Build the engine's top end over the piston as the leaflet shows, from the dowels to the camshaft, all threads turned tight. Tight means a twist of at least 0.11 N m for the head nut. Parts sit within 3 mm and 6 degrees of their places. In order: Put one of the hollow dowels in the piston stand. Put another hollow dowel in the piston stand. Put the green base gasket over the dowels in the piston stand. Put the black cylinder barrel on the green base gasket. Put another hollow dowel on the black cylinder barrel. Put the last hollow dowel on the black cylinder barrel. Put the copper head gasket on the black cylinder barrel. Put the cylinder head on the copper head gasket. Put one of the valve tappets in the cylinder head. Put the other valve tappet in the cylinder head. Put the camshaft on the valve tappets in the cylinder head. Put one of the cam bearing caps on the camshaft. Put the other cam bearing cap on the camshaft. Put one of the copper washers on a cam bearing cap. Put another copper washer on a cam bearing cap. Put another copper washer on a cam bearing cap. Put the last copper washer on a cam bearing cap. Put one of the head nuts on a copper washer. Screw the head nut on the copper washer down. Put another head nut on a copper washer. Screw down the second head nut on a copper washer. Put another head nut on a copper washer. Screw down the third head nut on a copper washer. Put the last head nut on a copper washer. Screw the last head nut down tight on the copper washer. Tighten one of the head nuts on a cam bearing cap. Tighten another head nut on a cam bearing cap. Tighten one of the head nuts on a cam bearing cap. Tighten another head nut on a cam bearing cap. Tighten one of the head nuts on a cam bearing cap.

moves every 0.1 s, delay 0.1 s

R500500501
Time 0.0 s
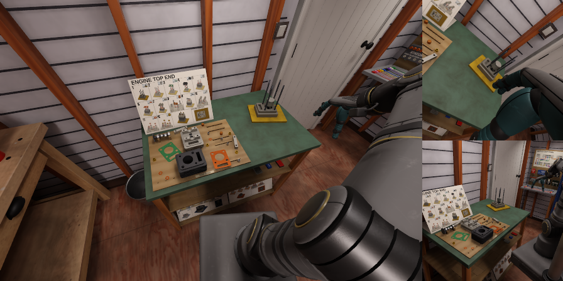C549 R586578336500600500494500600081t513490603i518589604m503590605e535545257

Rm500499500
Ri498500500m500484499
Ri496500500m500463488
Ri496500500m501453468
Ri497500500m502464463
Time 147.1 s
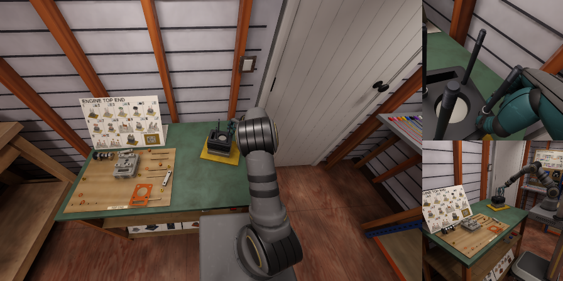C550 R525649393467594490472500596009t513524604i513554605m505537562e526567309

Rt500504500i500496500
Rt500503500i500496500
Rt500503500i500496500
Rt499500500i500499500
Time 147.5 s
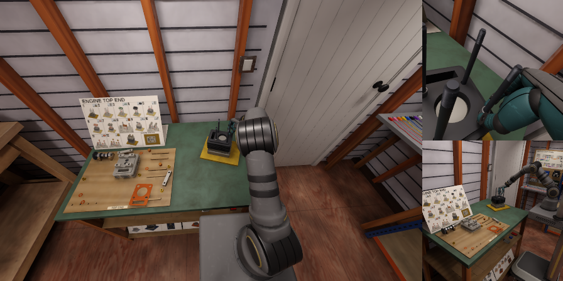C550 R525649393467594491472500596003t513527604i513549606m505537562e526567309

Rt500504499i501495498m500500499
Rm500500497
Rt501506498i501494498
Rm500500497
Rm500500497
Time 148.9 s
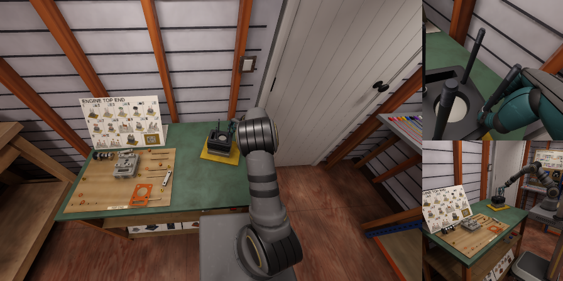C550 R525649393467594491472500596002t513528604i513548605m505537557e527567309

R499500501
R498500501
R498500500
R499500499
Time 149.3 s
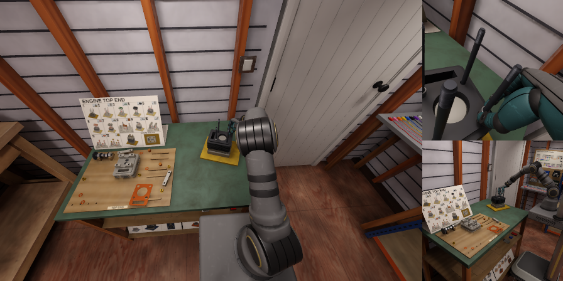C550 R525649393467594490472500596002t513528604i513548605m505537557e526567309

R499500498
R500500498
hold
R501501498
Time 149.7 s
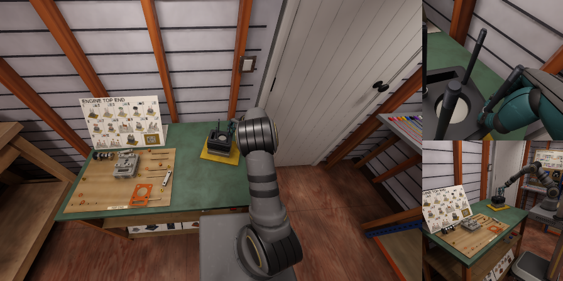C550 R524649392467594491472500596002t512528604i513548605m505537557e526567309

R502501498
R503501499
hold
R502501501
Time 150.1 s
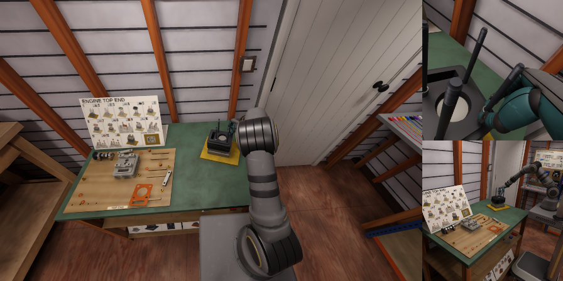C550 R525649392467594491472500596002t513529604i513549605m505537557e527566309

hold
R501500502
hold
R500500502
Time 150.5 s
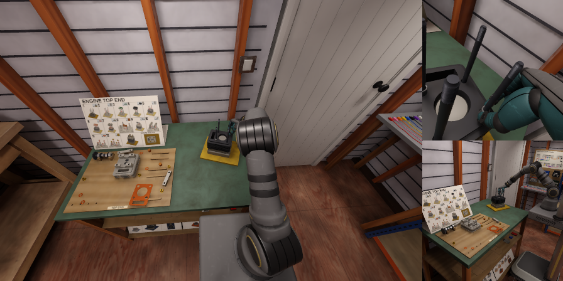C550 R525650393467594490472500596002t513529604i513549605m505537557e527567309

R500500500
R500500499
hold
hold
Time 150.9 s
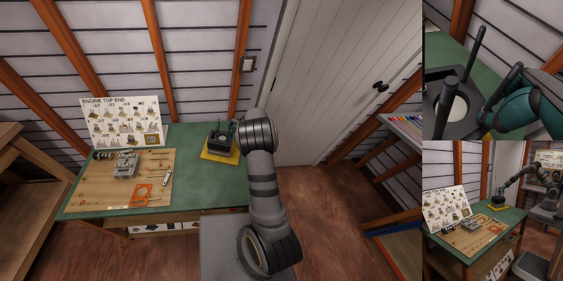C550 R525650393467594490472500596002t513528604i513548605m505537557e527567309

hold
Rt500503499i500497499
Rt501500500i500499500
Rt500499500i500501500
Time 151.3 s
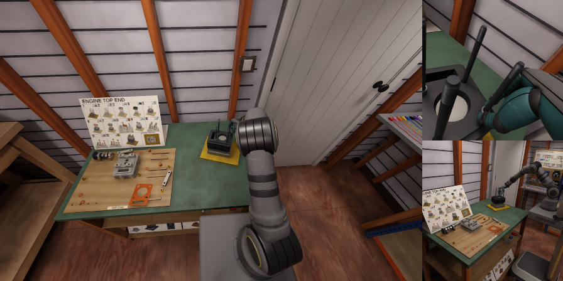C550 R525650393467594491472500596002t513528604i513549605m505537557e527567309

Rt500498500i500502500
Rt500498500i500502500
Rt500497500i500503500
Ri500504500
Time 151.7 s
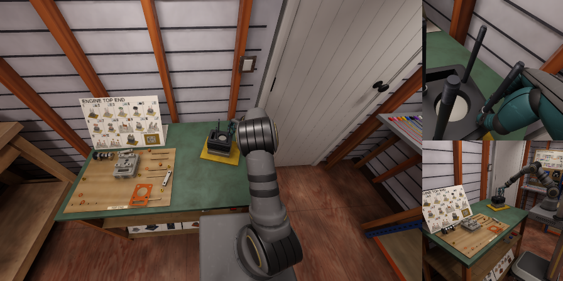C550 R525650393467594491472500596006t513526604i513551605m505537557e527567309

Ri500504500m500500502
Ri499503500m500499503
Rm500499503
R500497500m500499503
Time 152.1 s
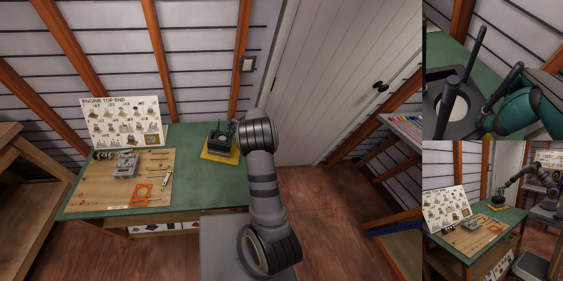C550 R525650393467594491472500596009t513524604i513555605m505536559e527567309

R500493500t499499500m500500502
R502489500e497497497
R506487501m500501501
R510487503m500501501
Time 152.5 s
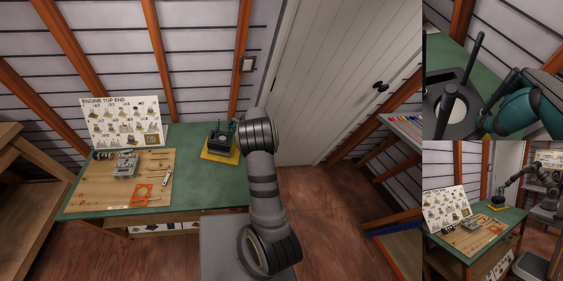C550 R525647393467594491473500596010t513523604i513555605m505536561e526566309

R513488504m500501501
R512491503
hold
hold
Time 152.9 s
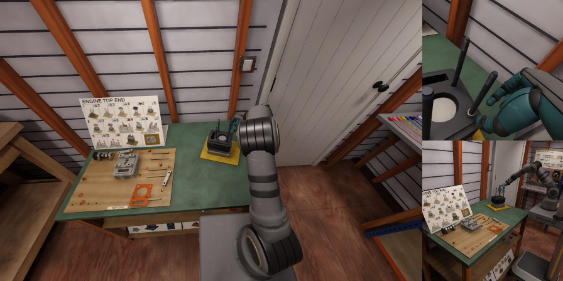C550 R529644394467594491472500596011t512523604i512555605m505537562e527566309

R501499500
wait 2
R500488500
R500476500
R500462500
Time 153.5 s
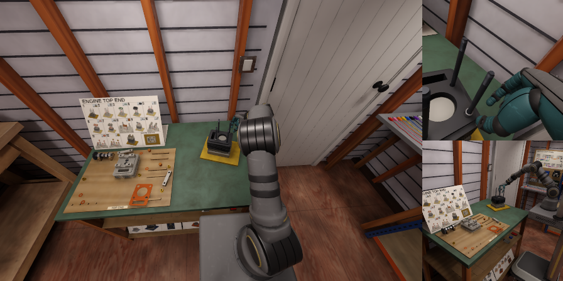C550 R529643394467594490472500596011t512523604i512555605m505537562e527566308

R501455500
R500458501
R501467500
R500481500
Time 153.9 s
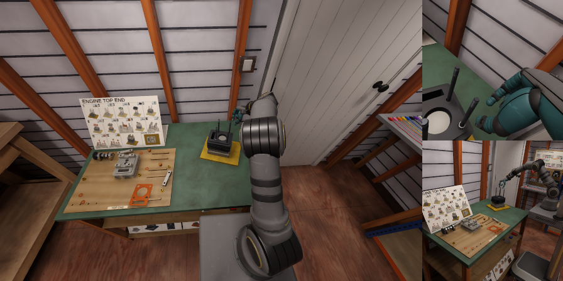C550 R529629394467594491473500596011t512523604i512555605m505537562e528562304

hold
hold
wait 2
Rt500496501i500505501
Rt500486502i500516502
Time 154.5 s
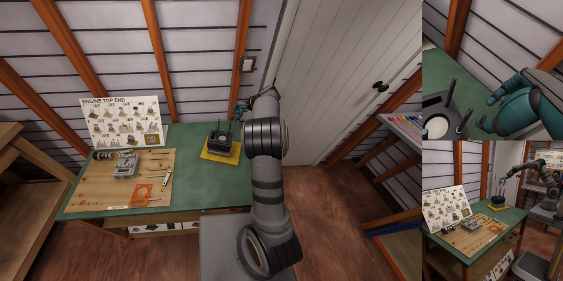C550 R529624394467594491472500596011t512523604i512555605m505537562e528561303

Rt500475501i500524501
Rt500473498i500525498
Rt501479497i501518496
hold
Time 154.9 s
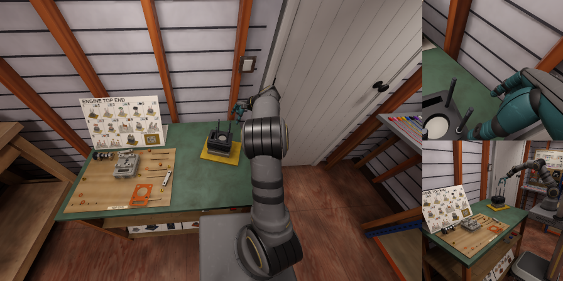C550 R529624394467594491472500596044t512501606i512579607m505537562e528561303

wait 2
Rt500499500
R501499500
Ri499500500
R495498497500498500500t500506501i500495498
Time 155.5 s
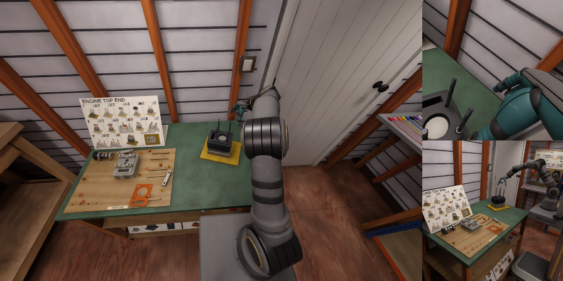C550 R529624394467594490472500596059t513489603i513585605m505537562e528561303

R486496491500495499500t500510500i500489491
R472494483501491498500t500512495i500489489e491491485
R460492475501486497500t500513488i500490488
R450499469501483497500t499511487i500490493
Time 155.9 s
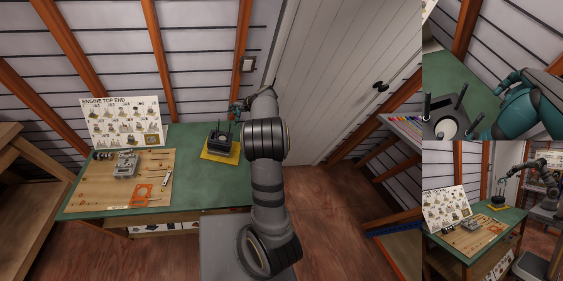C550 R523623390469595489466500594041t513501602i513572596m505537562e527559300

R443511465501480497500t500511491i501490497
R440523463501479497500t501510496i501494499
R439529462502479497500t501509499i501495500
R439530461502479497500t500503499i501494498
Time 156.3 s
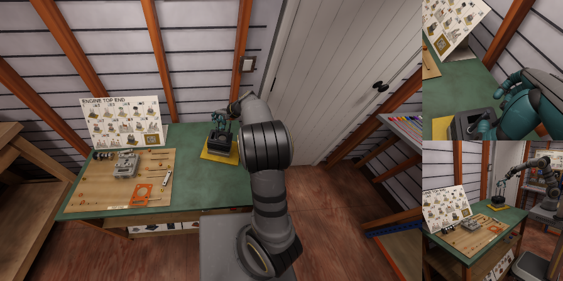C550 R503627378476596484445500583022t514515591i514562592m505537562e524555293

R440531461502479497500t500498500i500498500
R440531461502479497500t500501500e483502495
R440532462502479497500
R439532462503479498500i500499500
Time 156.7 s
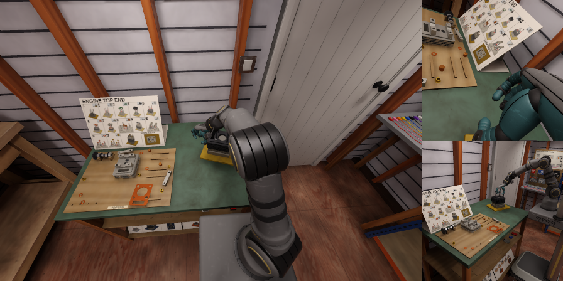C550 R482638364485597482426501567018t514517591i514559591m505537562e520554290

R440531462503479498500t500506498i501493497m500500499
R440531462503479498500t500501500i500501500m500500501
R440531461503479498500m500500501
R440531461503479499500
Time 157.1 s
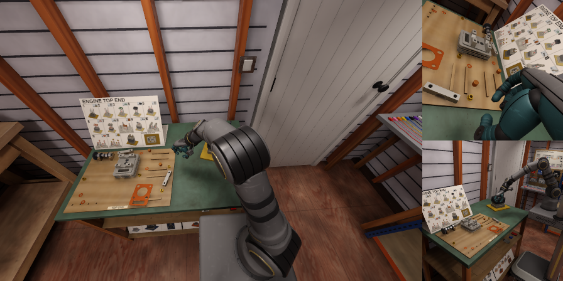C550 R461649351492598483411501545014t514521590i514557591m505537562e513557290

R440531461504479499500e470519502
R441531462504479500500e468522501
R441530462504480500500
R446528465503482500500
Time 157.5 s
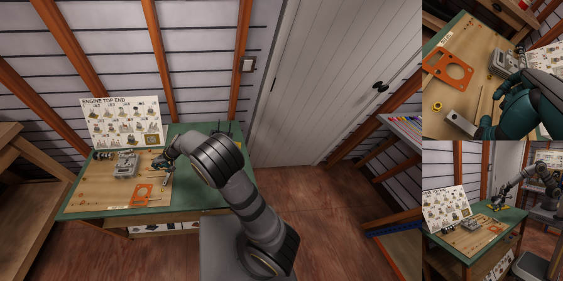C550 R440661337498599486402501521016t514519591i514560591m505537563e503564291

R453524469503484500500
R466521477502488500500
R480520487501493501500
R492516495501497501500
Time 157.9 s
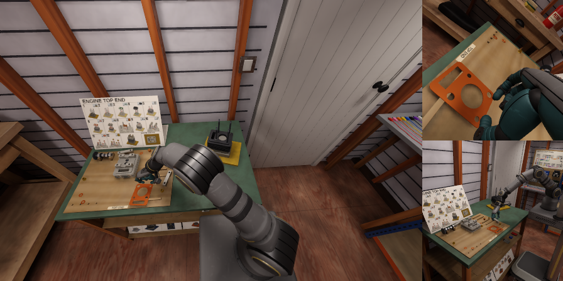C550 R424670327501599489400502503016t514519591i514560591m505537563e493572291

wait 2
R501500500500500500500
hold
R501499501
hold
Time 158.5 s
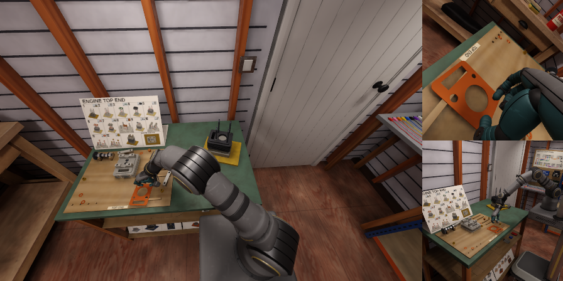C550 R423673326501599489400501501016t514519591i514560591m505537563e492575292

R502503498
R502509492
R502515488
R501517486
R501517489
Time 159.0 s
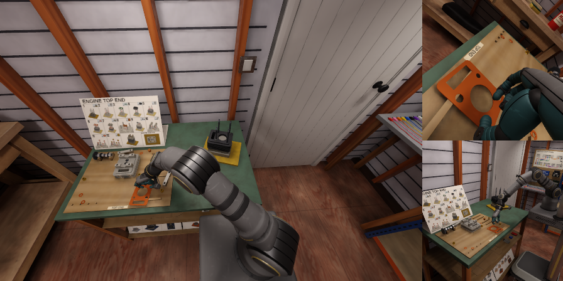C550 R423676324501599490400501501016t514519591i514560591m505537563e491576293

R501515494
R501513498
R501510500
R501506500
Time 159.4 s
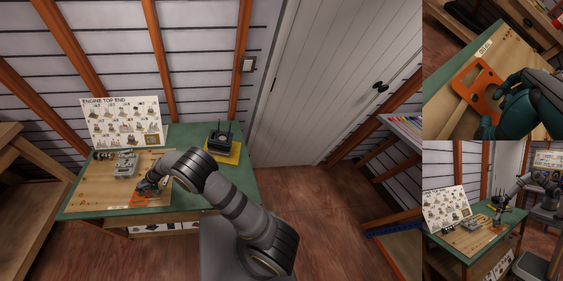C550 R423682321501599489400501502016t514519591i514560591m505537563e491578294

R501503500
hold
hold
Rt500501500
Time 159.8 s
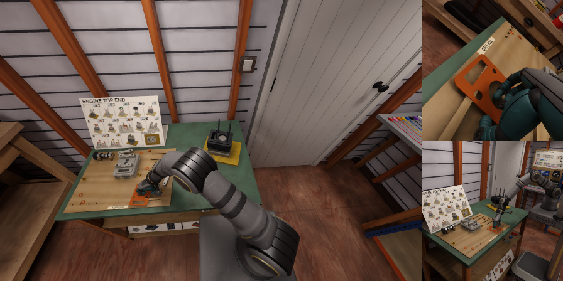C550 R423683321501599489400501502016t514519591i514560591m505537563e490579295

Rt501505500i501495500
hold
Ri501495500
Ri500495500
Rt500501500i500495500
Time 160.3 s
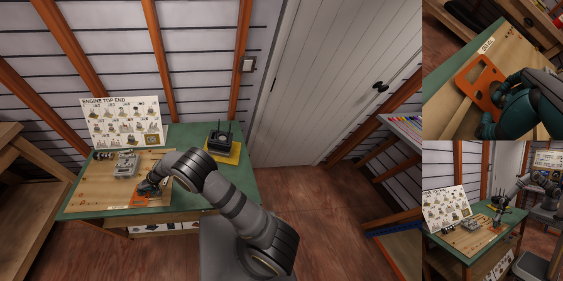C550 R423683321501599489400501502010t514524591i515555591m505537563e490579295

Rt500502500i500495500
Rt500499500i500499500
Rt500501499i500498499m500500498
Rt500502498i501498498m500500497
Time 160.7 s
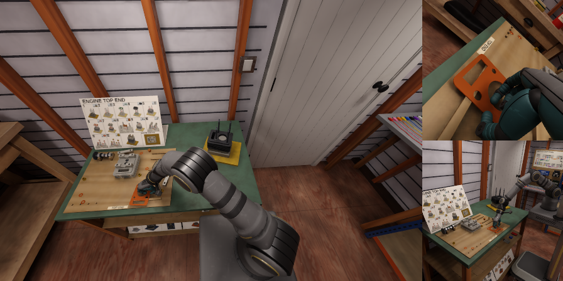C550 R423683321501599489400501502007t515525591i515551592m505537563e490579295

Rt501504498i501496498
Rt500504499m500500497
hold
Rt500503499i500497499m500500497
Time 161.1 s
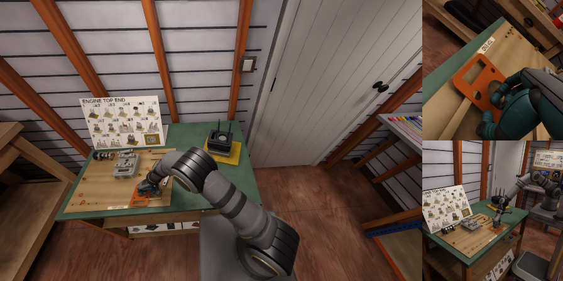C550 R423683321501599489400501502006t515525590i515551591m506537560e490579295

Rt500502499
Ri500498499
hold
R501497501
R501494501e499497495
R500491501
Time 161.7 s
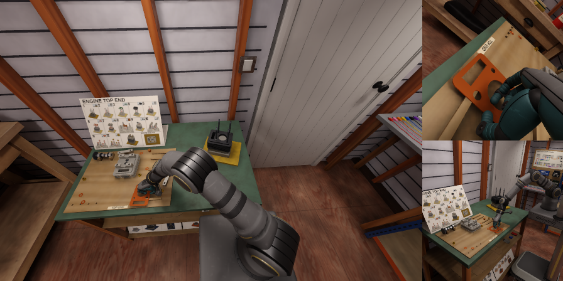C550 R423683321501599489400501502006t514525590i515551591m506537557e490579295

R500489500
R500487500
R501485500
R501487500
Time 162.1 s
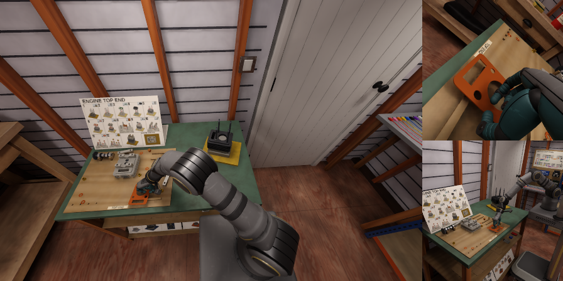C550 R423680321501599489400501502006t514525590i515551591m506537557e491577293

hold
hold
hold
B500501500
B500506500
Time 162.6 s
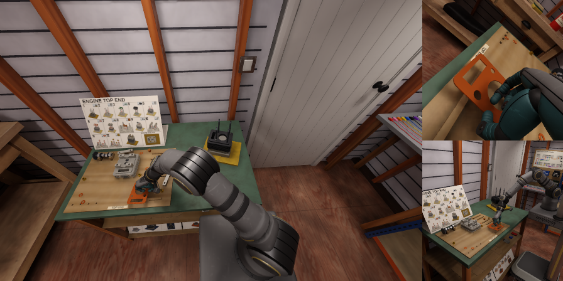C550 R423677321501599489400501502006t514525590i515551591m506537557e491575292

B500516500
B500528500
B500538500
B500547499
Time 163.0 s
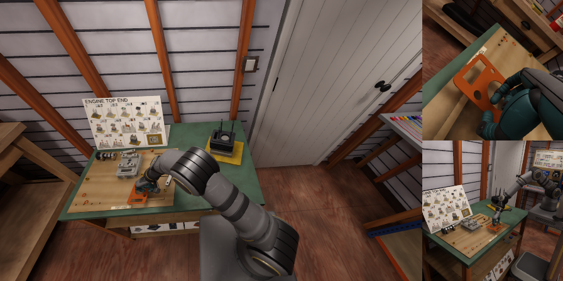C549 R421678325501599489400501501006t514525590i515551591m506537557e489576295

B500555499
B500562499
B500567500
B500570500
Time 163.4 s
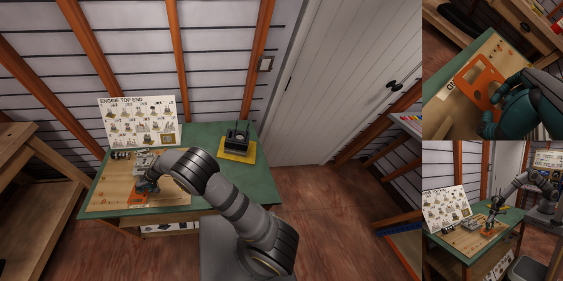C550 R420678319501599489400501501006t514525590i515551591m506537557e488576290

B499570499
B499569499
B500567499
B500563500
